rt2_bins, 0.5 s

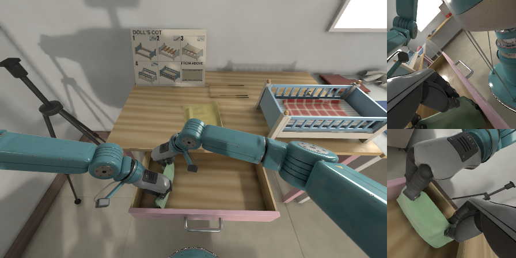R 456 105 783, 14 -1 -99, 2 100 0, 0, tips 13 38 124, 21 48 125, 6 50 126. L 338 107 785, 0 0 -100, 2 100 0, 0, tips 14 -37 125, 22 -49 125, 4 -47 125. Base. Head 0 49. Camera 165 0 1313, 66 0 -75, 0 -100 0

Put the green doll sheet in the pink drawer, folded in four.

0 129 111 113 128 128 128 255 128 128 128 128 128 128 128 128 128 129 111 113 128 128 128 255 128 128 128 128 128 128 128 128 128 128 128 128 128 128
